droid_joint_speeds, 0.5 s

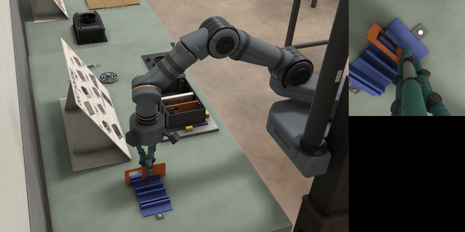R joints -48 -42 54 77 -15 58 -14, 159 568 48, 0 0 -100, 100 -2 0, 9. Torso joints 829. Base. Camera -761 830 998, 74 -28 -61, -33 -94 2

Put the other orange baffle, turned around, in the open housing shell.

[0.01, 0.00, -0.19, 0.03, -0.06, 0.19, -0.23, 1.00, 0.000, 0.000, 0.000, 0.000]
